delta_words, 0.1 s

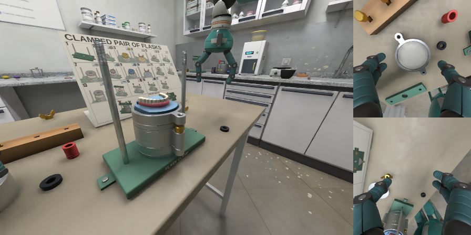R 137 48 457, -1 100 1, 96 2 -27, 88, tips 0 -53 145, 12 52 147, -12 52 147. L -276 106 87, 0 100 0, 98 0 17, 110, tips 0 64 146, 12 -63 147, -12 -63 147. Base. Head -32 24. Camera 176, 0 41 91, 100 0 0

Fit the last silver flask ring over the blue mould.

R right 0 close 1t500500500i500500500m500500500 L right 1 down 4 tipaway 0 close 1t500499500i500500500m500500500
